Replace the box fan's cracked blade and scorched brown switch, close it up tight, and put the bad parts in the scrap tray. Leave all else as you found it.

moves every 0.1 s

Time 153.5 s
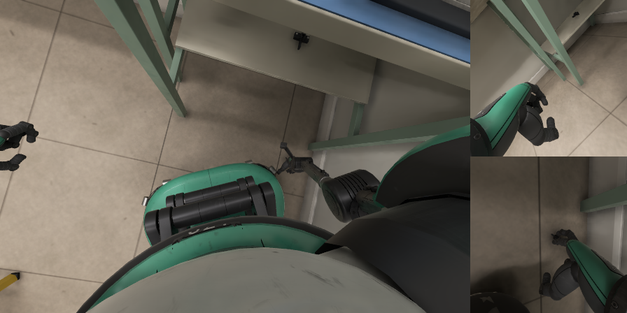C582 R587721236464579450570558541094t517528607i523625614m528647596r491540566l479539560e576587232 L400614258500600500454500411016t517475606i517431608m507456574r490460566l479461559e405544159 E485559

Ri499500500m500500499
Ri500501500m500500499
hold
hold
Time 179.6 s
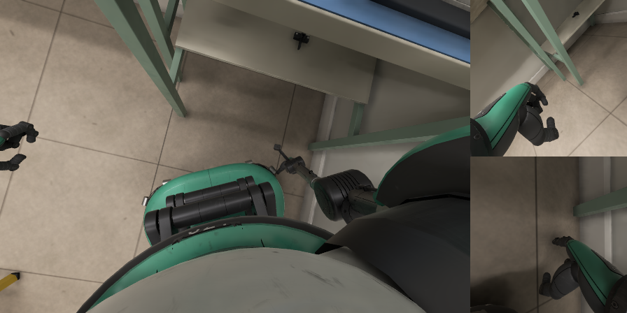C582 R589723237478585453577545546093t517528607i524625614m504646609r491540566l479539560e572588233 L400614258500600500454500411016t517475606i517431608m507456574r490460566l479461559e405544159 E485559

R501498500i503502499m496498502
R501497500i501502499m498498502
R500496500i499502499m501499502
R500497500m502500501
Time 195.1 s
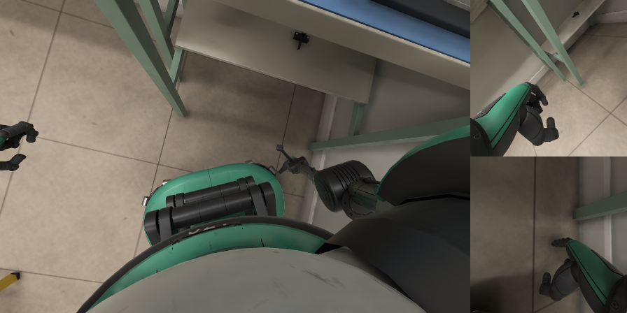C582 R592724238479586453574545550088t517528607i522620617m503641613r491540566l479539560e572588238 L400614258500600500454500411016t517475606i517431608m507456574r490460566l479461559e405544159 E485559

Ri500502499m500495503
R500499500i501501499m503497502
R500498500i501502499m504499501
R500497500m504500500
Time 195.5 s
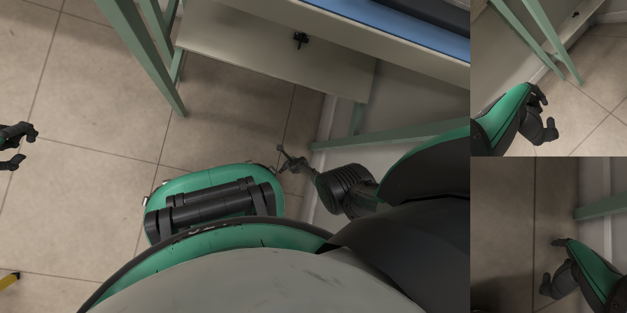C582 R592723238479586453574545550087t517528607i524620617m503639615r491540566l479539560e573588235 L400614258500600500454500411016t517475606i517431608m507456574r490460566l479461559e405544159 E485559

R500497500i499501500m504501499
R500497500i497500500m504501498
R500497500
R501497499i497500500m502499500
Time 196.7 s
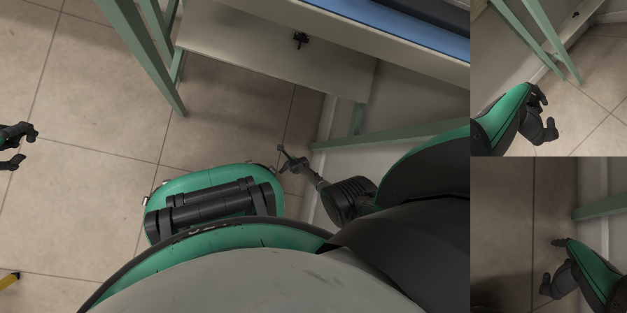C582 R592722238479586453574545550088t517528607i526621617m504639614r491540566l479539560e575587229 L400614258500600500454500411016t517475606i517431608m507456574r490460566l479461559e405544159 E485559

Ri497502499m502500500
Ri497501500
Ri497499501m502500499
Ri497498501m502500499
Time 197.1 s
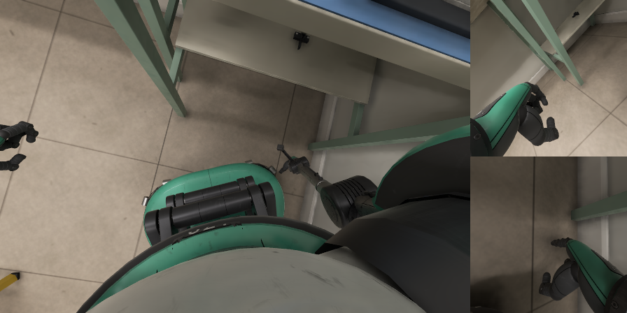C582 R592722238479586454574545550088t518528607i524620617m504640613r491540566l479539560e575587229 L400614258500600500454500411016t517475606i517431608m507456574r490460566l479461559e405544159 E485559

Ri497500500m501499500
Ri497501499m500498502
Ri498503498
Ri499503498m500498502
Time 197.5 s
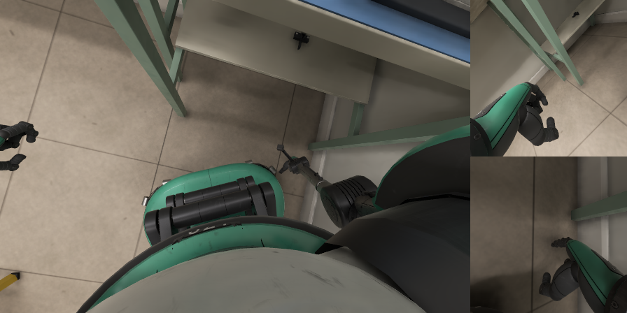C582 R592722238479586454574545550087t517528607i521619618m504641613r491540566l479539560e575587229 L400614258500600500454500411016t517475606i517431608m507456574r490460566l479461559e405544159 E485559

Ri501503498m500498502
Ri502501500
Ri503498502m502497503
Rm503497502
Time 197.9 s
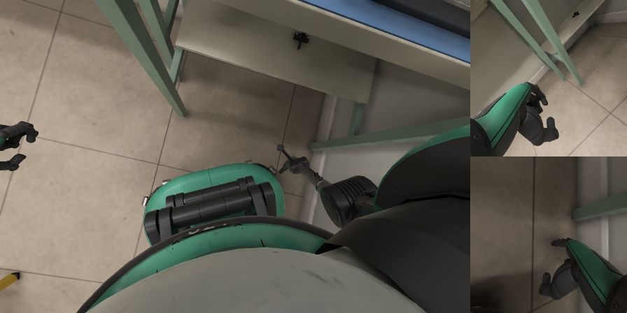C582 R592722238479586453574545550087t517528607i524620618m504639614r491540566l479539560e575587229 L400614258500600500454500411016t517475606i517431608m507456574r490460566l479461559e405544159 E485559

Ri500499501m503498501
Ri499502499m501500499
Ri497502499m499502498
Ri497502499m498503498
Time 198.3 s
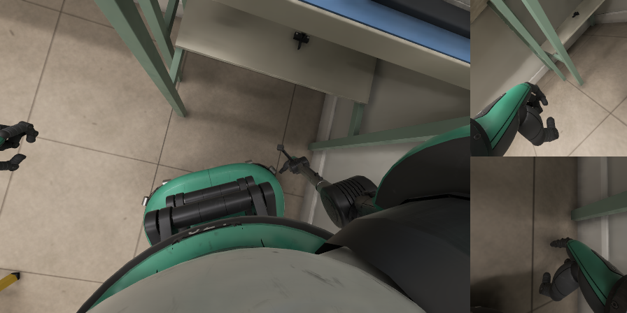C582 R592722238479586453574545550086t518528607i524618619m505639614r491540566l479539560e575587229 L400614258500600500454500411016t517475606i517431608m507456574r490460566l479461559e405544159 E485559

Ri497502499m497503498
Ri498502499m498501499
Ri500502499m500499501
Ri502502499m502498502
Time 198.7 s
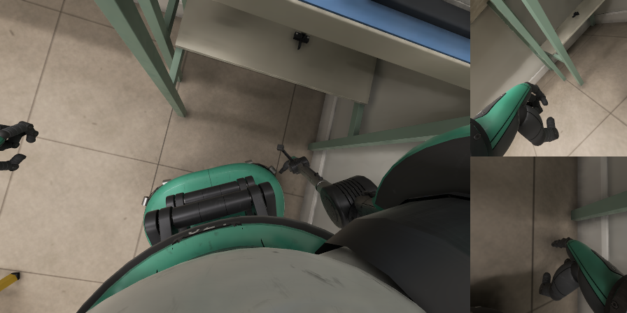C582 R592722238479586453574545550088t517528607i521620618m502641612r491540566l479539560e575587229 L400614258500600500454500411016t517475606i517431608m507456574r490460566l479461559e405544159 E485559

Rm503497502
Ri503502499m503496502
Ri501502499m504497502
Ri499502499m503497502
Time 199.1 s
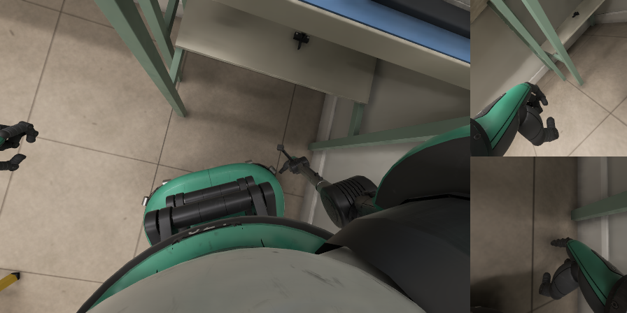C582 R592722238479586453574545550087t517528607i525621617m504639614r491540566l479539560e575587229 L400614258500600500454500411016t517475606i517431608m507456574r490460566l479461559e405544159 E485559

Ri497502499m503498502
Rm502499502
R500498500m501499501
R500490500i497502499
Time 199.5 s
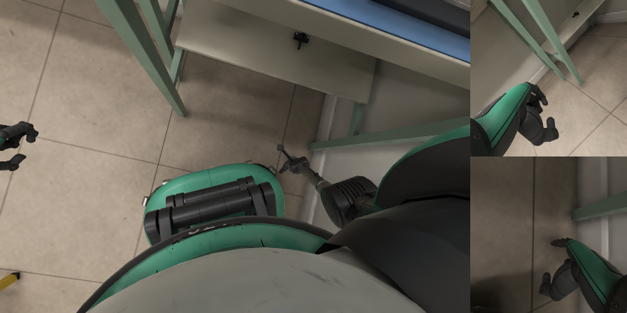C582 R592721238479586453574545550087t517528607i524620617m505640614r491540566l479539560e575587229 L400614258500600500454500411016t517475606i517431608m507456574r490460566l479461559e405544159 E485559

R500481500i497502499m500499500
R500476499i497502499
R499474499i497502499
R500474497m502498501
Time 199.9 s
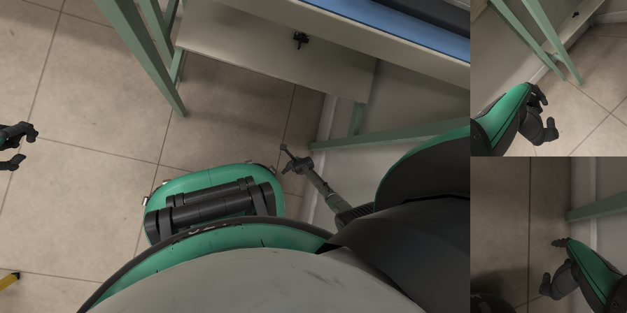C582 R592712238479586454575544549088t517528607i522621617m503640613r491540566l479539560e582582214 L400614258500600500454500411016t517475606i517431608m507456574r490460566l479461559e405544159 E485559

R500474495500499501500m503497502
R500474491m504496503
R500473488i499502499m504497503
R501473485m504498502e513479476
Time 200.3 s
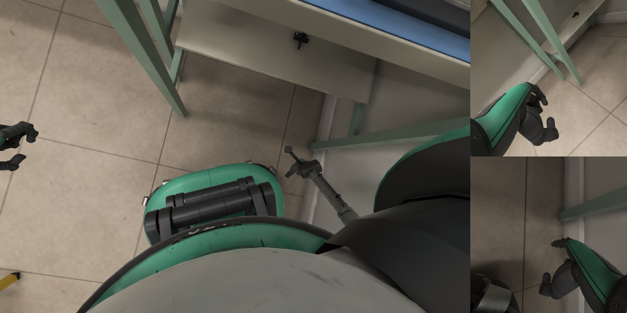C582 R592700235479586454574545550087t518528607i522619618m504640614r491540566l479539560e587574202 L400614258500600500454500411016t517475606i517431608m507456574r490460566l479461559e405544159 E485559

R501473482i500502499m503498502e513477478
R501474480m502497502
R502474480m501497502
R502475480m500498501
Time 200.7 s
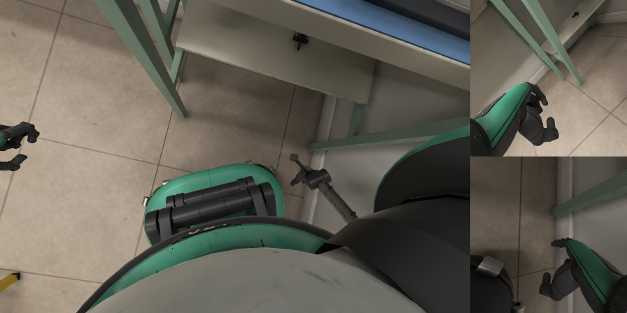C582 R593689227479586454574545550087t517528607i524619618m505639614r491540566l479539560e591564193 L400615258500600500454500411016t517475606i517431608m507456574r490460566l479461559e405545159 E485559

R501476481i498502499
R501480484i497502499m500499500
R501484487
R501491493i497502499
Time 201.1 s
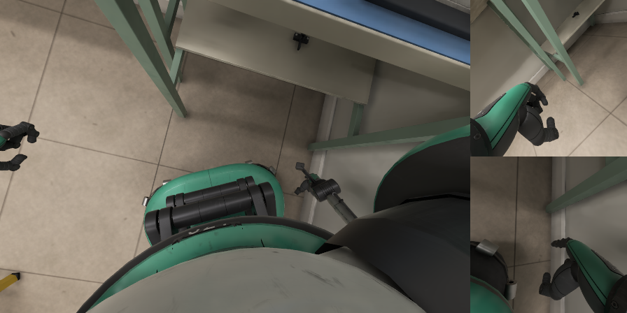C582 R594680220479586454574544550087t517528607i522619618m503640613r491540566l479539560e593555186 L400614258500600500454500411016t517475606i517431608m507456574r490460566l479461559e405545159 E485559

Rm502499501
Ri500502499m503498502
Ri501502499m504498502
Ri502502499m504498502
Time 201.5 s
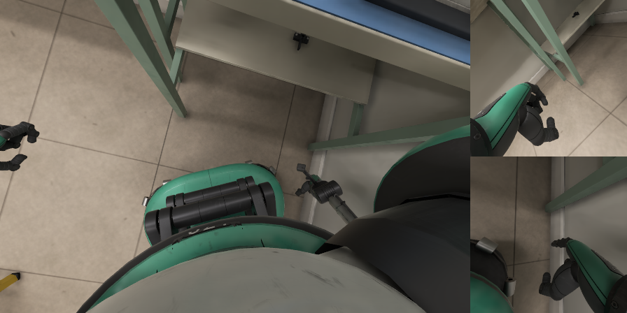C582 R594680220479586454574545550087t518528607i523620618m504640613r491540566l479539560e593555185 L400614258500600500454500411016t517475606i517431608m507456574r490460566l479461559e405545159 E485559

Rm503498502
Rm502497502
Ri498502499m501497502
R500498500i497502499m499497502 L500497500
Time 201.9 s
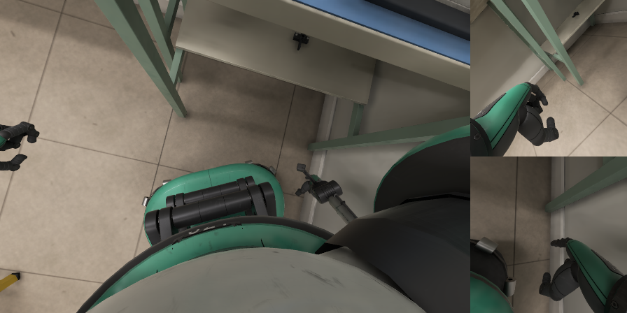C582 R594680220479586454574545550087t517528607i524620618m505639614r491540566l479539560e593555185 L400614258500600500454500411016t517475606i517431608m507456574r490460566l479461559e405545159 E485559

R500495501m499498501e498497498 L500494500e502499499
R500491502i497502499m499498501e494495495 L500490501501500500500e502497499
R499488501i497502499m501499500e493492494 L500486501e501492499
R499485500m503500500e494489494 L500484500e501489499
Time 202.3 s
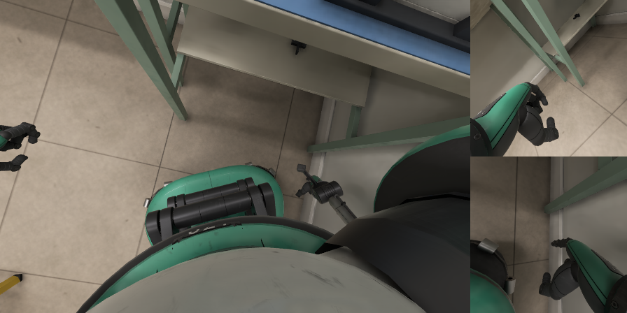C582 R593680222479586454574545550087t517528607i522620618m502639614r491540566l479539560e591557186 L399615260500600501455501411016t517475606i517431608m507456574r490460566l479461559e406547160 E485559

R500481501501500500500m504500500e494485494 L500480500e500485499
R500479501i499502499m504499501e494483493 L500478500e499482499
R500476500i500502499m504498502e495481493 L500475500e499480499
R500473500i501502499e496479492 L501473500500500500500e499479498
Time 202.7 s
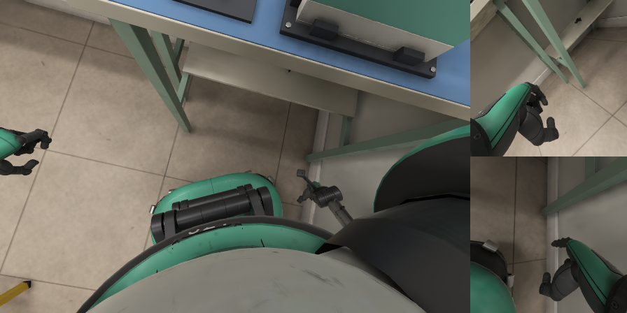C580 R592685230479587455574544551088t518528607i522620618m504641613r491540566l479539560e588563190 L398618265500600501456501410016t517475606i517431608m507456574r490460566l479461559e405554165 E485559

R500474500e496480493 L501475500e499479498
R500477501m502497503e496482494 L500477500e499479499
R500478500m501496503e497482496 L500478500e499479499
R500479500i497502499m500497502e497482496 L500479500e499479499
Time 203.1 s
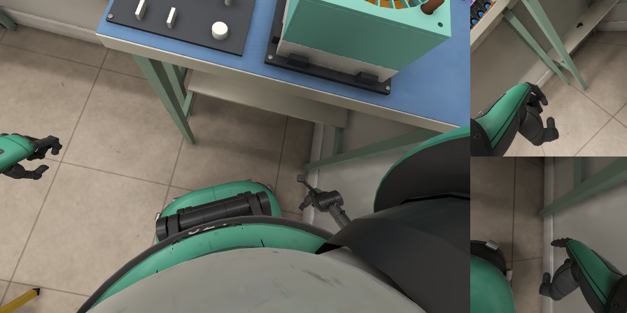C577 R591688237480587454573544552087t517528607i524620618m505640614r491540566l479539560e585569193 L396622270499600501456501410016t517475606i517431608m507456574r490460566l479461559e404559169 E485559

R500479500m499499500e497482496 L500479500e499479499
R500479500e497482496 L500479500e499479499
R501478500i497502499m501500499e498481496 L501478500e499479499
R501479499m502500500e498482496 L500479500e499480499
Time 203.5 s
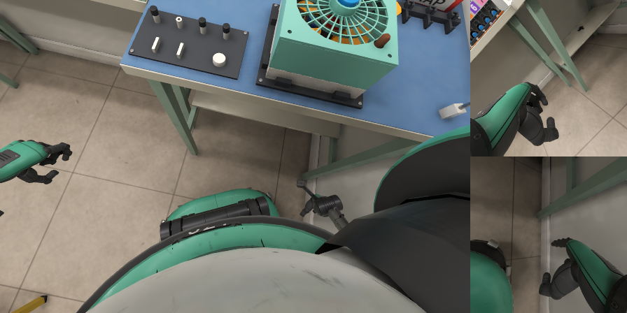C574 R589692243480587454573544552088t517528607i522620617m503640613r491540566l479539560e583574198 L394625275499600501457501410016t517475606i517431608m507456574r490460566l479461559e402563174 E485559

R500480500i499502499m503499501e498483497 L500481500e500481500
R500481500i500502499m504497503e498483497 L500481500e500481500
R500480500i502502499e498483497 L501480500e500480499
R500480499i502502499m503496503e498482497 L500480500e500481500
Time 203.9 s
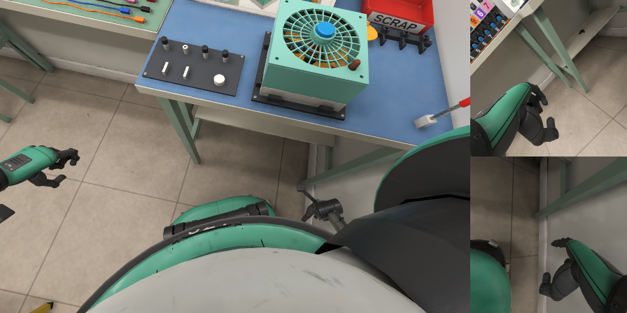C571 R588695248480587454573544552088t518528607i523620618m505641613r491540566l479539560e581578202 L393628280499600501457501410016t517475606i517431608m507456574r490460566l479461559e401566179 E485559

R500480500m503496503e498482498 L500481500e500480500
R501479500i499502499m502496502e498481497 L500479500e500479500
R501479500i497502499m501497502e498481497 L500479500e500479500
R500478499m500499501e498481496 L501478500e500479500
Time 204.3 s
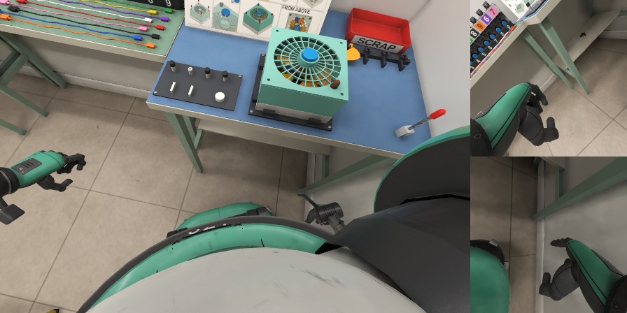C568 R587698253480587454573544553087t517528607i525620618m505638615r491540566l479539560e579581206 L392631284499600501458501409016t517475606i517431608m507456574r490460566l479461559e400569183 E485559

R500478499m499500500e498481497 L501479500e500480500
R500480499i497502499m500500499e498482498 L500480500e500480500
R500479499i497502499e498482497 L500480500e500480500
R500479499i497502499m503500500e498482497 L500480500e500481500
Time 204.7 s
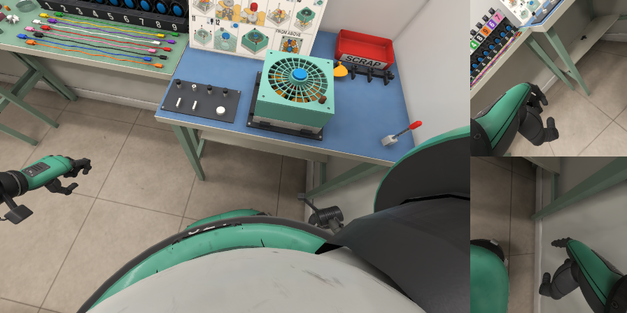C566 R586699257480586454573545553088t517528607i522621617m503640613r491540566l479539560e577584209 L390633288499600501458501409016t517475606i517431608m507456574r490460566l479461559e399571187 E485559

R500480500m504498502e498482498 L500481500e501481500
R501480500m504498502e498482499 L500480500e501480500
R501479500i500502499m504498502e498481498 L500479500e500479500
R500479499m503498502e498481498 L501479499e500480500
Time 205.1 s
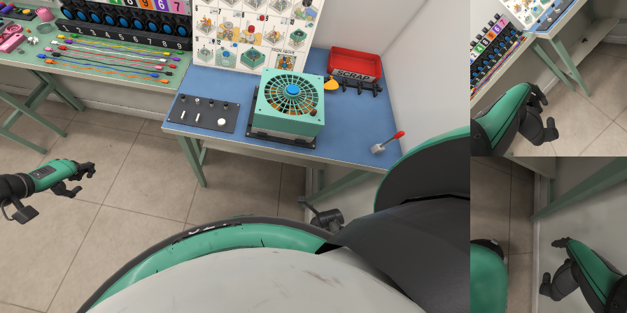C564 R585701261480587454572544553088t517528607i522619618m505641613r491540566l479539560e575586211 L389635292499600501458501409016t517475606i517431608m507456574r490460566l479461559e398572191 E485559

R500479499i501502499e498481498 L500479499e500480500
R500478499i501502499m501496503e498481498 L500479500e500480501
R500478499499500500500m499495503e498481498 L500479500e500480501
R500480499i499502499m498496503e497482499 L500481500e500481501
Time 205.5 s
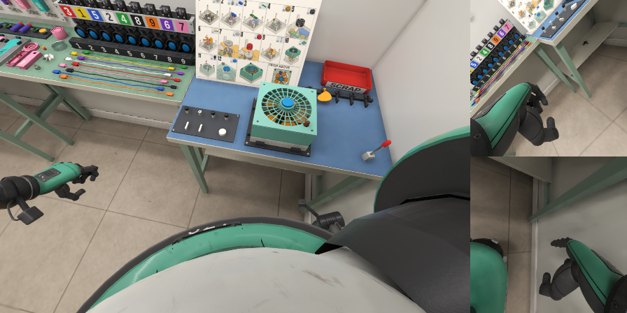C562 R584701264481586453572545553087t517528607i524620618m505639614r491540566l479539560e574588213 L389636295499600501458501409016t517475606i517431608m507456574r490460566l479461559e397574194 E485559

R500480500i497502499m498496502e497482499 L500480500e500481501
R500480500m500498501e497481498 L500479500e500480501
R500480499i497502499m502500500e497481499 L501481499499501500500e500480501
R500480499i497502499m504501500e497481499 L501482499e500480501
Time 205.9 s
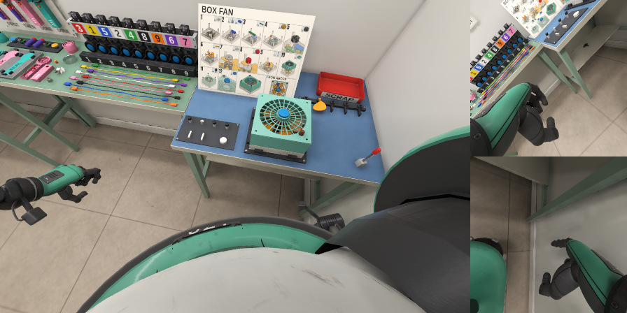C561 R583702266481586453572545552086t518528607i523620617m502638615r491540566l479539560e572590215 L388637297499600501458500409016t517475606i517431608m507456574r490460566l479461559e397575196 E485559

R500482499m504501500e497482500 L500482500e501480501
R501485499m504501499e496483503 L500484500e502481501
R501487500m504500500e496486503 L500488500e502484501
R500490500i500502499e496491501 L500491500e501489501
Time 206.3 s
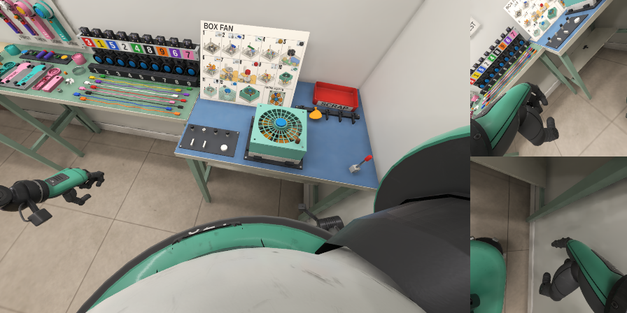C559 R583705267481586453572545552088t517528607i521619618m505641612r491540566l479539560e570591218 L387640299499600500457500410016t517475606i517431608m507456574r490460566l479461559e397576199 E485559

R500495500m503497503e496496500 L500495500e500495500
Ri502502499m501495504 Le499498500
Rm500495504
Rm498497502
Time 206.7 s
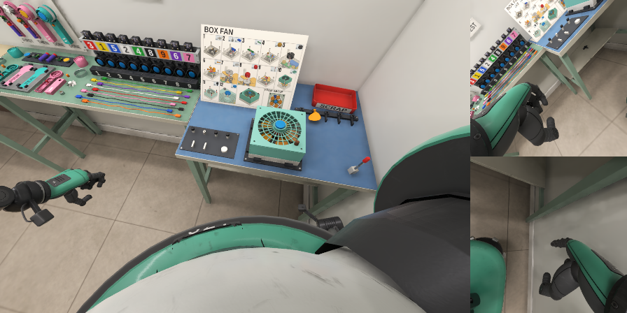C559 R583705267481586453572545552087t517528607i524619618m505639614r491540566l479539560e569592218 L387640299499600500457500410016t517475606i517431608m507456574r490460566l479461559e397576199 E485559

Ri498502499
Ri497502499m499501499
Ri497502499m500502498
Ri497502499m502502498
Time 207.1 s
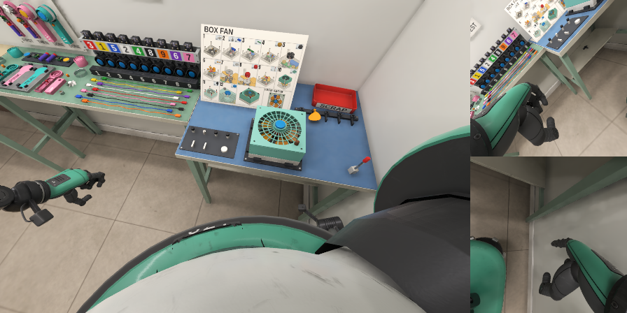C559 R583705267481586453572545552088t518528607i522620617m502640613r491540566l479539560e569592218 L387640299499600500457500410016t517475606i517431608m507456574r490460566l479461559e397576199 E485559

Rm504501499
Ri499502499m504499501
Ri501502499m504496503
Ri502502499m503495504
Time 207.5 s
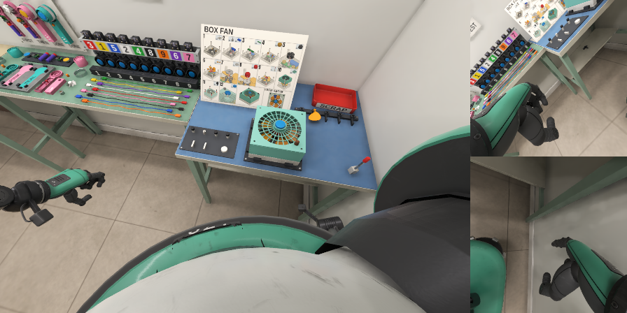C559 R583705267481586453572545552089t517528607i522620617m505642612r491540566l479539560e569592218 L387640299499600500457500410016t517475606i517431608m507456574r490460566l479461559e397576199 E485559

Ri502502499m502495504
Rm500495504
Ri498502499m499496503
Ri497502499m499497502
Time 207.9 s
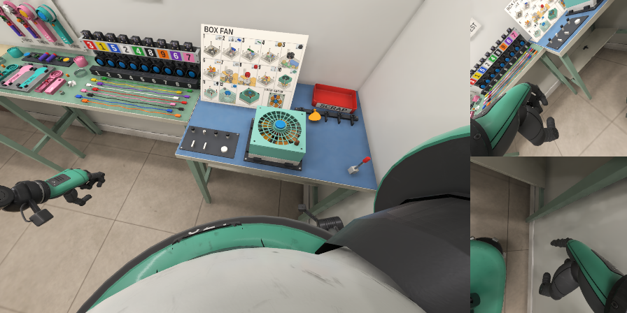C559 R583705267481586453572545552087t517528607i525620617m504638615r491540566l479539560e569592218 L387640299499600500457500410016t517475606i517431608m507456574r490460566l479461559e397576199 E485559

Rm500500499
Ri497502499m502502498
Ri497502499m503503497
Ri497502499m504503498
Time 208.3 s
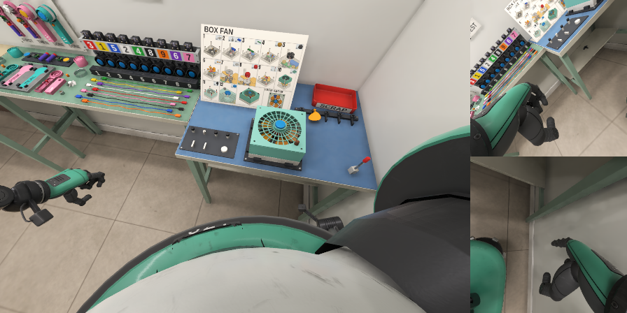C559 R583705267481586453572545552088t518528607i523621617m503641612r491540566l479539560e569592218 L387640299499600500457500410016t517475606i517431608m507456574r490460566l479461559e397576199 E485559

Rm504500500
Rm503498502
Ri500501500m502498502
Ri501500500m500498502
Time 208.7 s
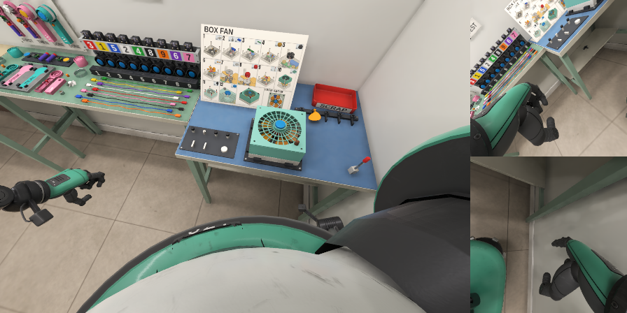C559 R583705267481586453572545552089t517528607i522621617m505643611r491540566l479539560e569592218 L387640299499600500457500410016t517475606i517431608m507456574r490460566l479461559e397576199 E485559

Ri502501500m499497503
Ri502502499m498496503
Rm498495504
Ri500502499m498496503
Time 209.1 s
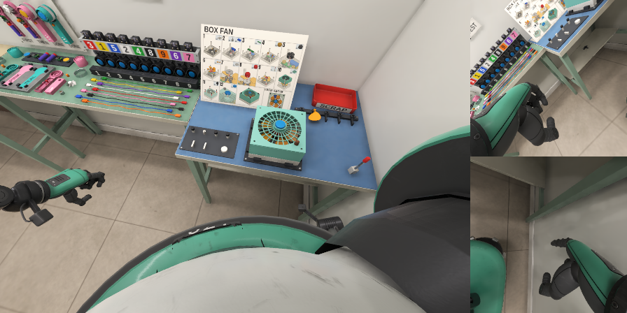C559 R583705267481586453572545552087t517528607i524621617m503639614r491540566l479539560e569592218 L387640299499600500457500410016t517475606i517431608m507456574r490460566l479461559e397576199 E485559

Ri498502499m500497502
Ri497502499m502500499
Ri497502499m504502498
Ri497502499m504503498
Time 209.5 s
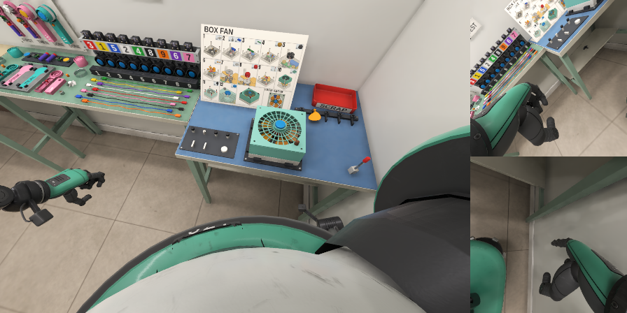C559 R583705267481586453572545552088t518528607i523622617m502639614r491540566l479539560e569592218 L387640299499600500457500410016t517475606i517431608m507456574r490460566l479461559e397576199 E485559

Ri497501499m504503498
Ri497502499m504501500
Ri498500500m503497502
Ri499499501m503495504
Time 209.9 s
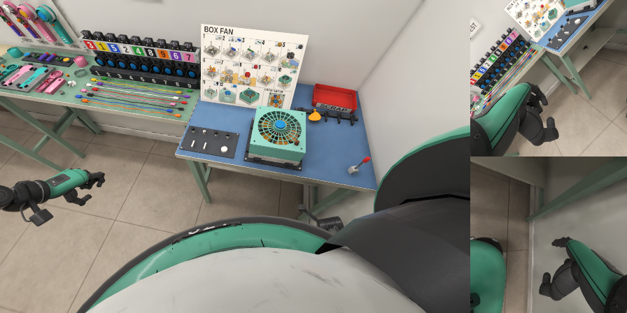C559 R583705267481586453572545552090t517528607i522621617m505643611r491540566l479539560e569592218 L387640299499600500457500410016t517475606i517431608m507456574r490460566l479461559e397576199 E485559

Ri501501500m501495504
Ri502502499m500495504
Ri502502499m499495503
Rm498496502
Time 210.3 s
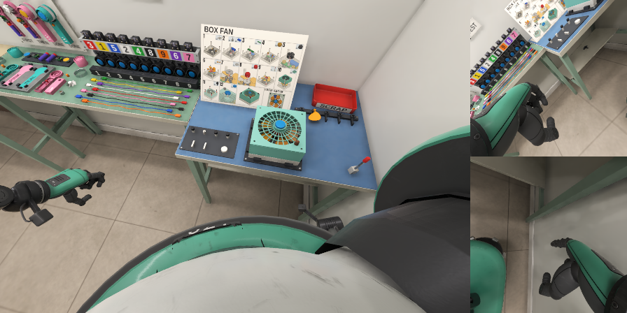C559 R583705267481586453572545552087t517528607i524619618m504639615r491540566l479539560e569592218 L387640299499600500457500410016t517475606i517431608m507456574r490460566l479461559e397576199 E485559

Ri499502499
Ri497502499m500501500
Ri497502499m502502499
Ri497502499m504502499
